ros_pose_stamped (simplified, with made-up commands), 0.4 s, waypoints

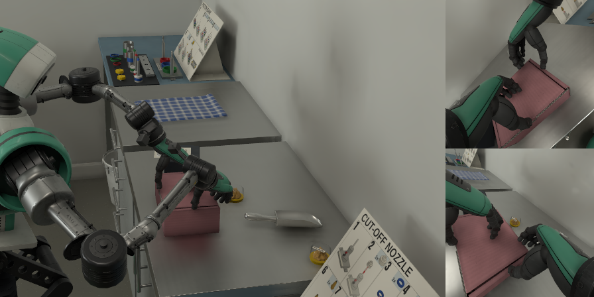R 501 -235 967, -5 38 -92, 94 32 8, 60, tips 15 9 125, 21 85 125, 5 83 125, -13 85 121, -28 87 109. L 458 -131 969, -6 2 -100, -88 47 6, 68, tips 16 -8 125, 21 -88 126, 4 -93 125, -13 -87 122, -27 -88 109. Base. Camera -243 -1604 1851, 45 78 -43, 87 -49 4
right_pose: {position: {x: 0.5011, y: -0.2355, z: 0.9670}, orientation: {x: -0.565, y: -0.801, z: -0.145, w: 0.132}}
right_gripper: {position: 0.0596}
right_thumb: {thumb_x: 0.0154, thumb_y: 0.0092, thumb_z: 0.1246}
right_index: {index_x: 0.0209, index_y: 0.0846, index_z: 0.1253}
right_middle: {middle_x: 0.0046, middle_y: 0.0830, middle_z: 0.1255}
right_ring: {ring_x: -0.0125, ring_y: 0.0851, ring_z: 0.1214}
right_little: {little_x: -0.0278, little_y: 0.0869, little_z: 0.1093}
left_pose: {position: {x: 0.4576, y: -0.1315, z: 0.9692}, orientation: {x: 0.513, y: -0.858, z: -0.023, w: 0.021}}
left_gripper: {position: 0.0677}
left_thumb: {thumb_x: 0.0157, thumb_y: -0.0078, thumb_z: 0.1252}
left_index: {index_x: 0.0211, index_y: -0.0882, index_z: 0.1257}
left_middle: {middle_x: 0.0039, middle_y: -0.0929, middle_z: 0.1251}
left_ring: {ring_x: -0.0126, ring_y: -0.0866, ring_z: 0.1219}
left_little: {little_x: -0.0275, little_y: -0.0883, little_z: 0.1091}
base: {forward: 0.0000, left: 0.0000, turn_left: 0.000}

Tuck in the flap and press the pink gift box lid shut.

right_pose: {position: {x: 0.5000, y: -0.2356, z: 0.9620}, orientation: {x: -0.567, y: -0.801, z: -0.143, w: 0.130}}
right_gripper: {position: 0.0581}
right_thumb: {thumb_x: 0.0153, thumb_y: 0.0099, thumb_z: 0.1246}
right_index: {index_x: 0.0208, index_y: 0.0838, index_z: 0.1254}
right_middle: {middle_x: 0.0035, middle_y: 0.0784, middle_z: 0.1246}
right_ring: {ring_x: -0.0125, ring_y: 0.0848, ring_z: 0.1212}
right_little: {little_x: -0.0279, little_y: 0.0865, little_z: 0.1093}
left_pose: {position: {x: 0.4566, y: -0.1313, z: 0.9637}, orientation: {x: 0.510, y: -0.858, z: -0.044, w: 0.039}}
left_gripper: {position: 0.0767}
left_thumb: {thumb_x: 0.0147, thumb_y: -0.0008, thumb_z: 0.1242}
left_index: {index_x: 0.0211, index_y: -0.0938, index_z: 0.1250}
left_middle: {middle_x: 0.0038, middle_y: -0.0929, middle_z: 0.1258}
left_ring: {ring_x: -0.0126, ring_y: -0.0926, ring_z: 0.1219}
left_little: {little_x: -0.0275, little_y: -0.0923, little_z: 0.1081}
base: {forward: 0.0000, left: 0.0001, turn_left: 0.000}
